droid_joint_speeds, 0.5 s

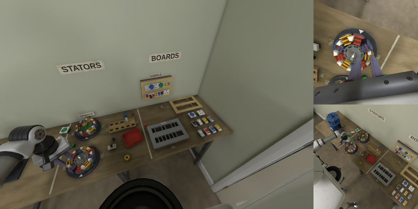R joints -100 90 91 112 90 89 135, 574 315 90, 0 -1 -100, -53 85 -1, 24. Torso joints 623. Base. Camera 249 -26 640, 69 -23 -68, -32 -95 0

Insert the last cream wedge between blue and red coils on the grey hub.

[0.48, 0.05, -0.02, 0.01, -0.04, 0.00, -1.09, 0.78, 0.000, 0.000, 0.000, 0.000]
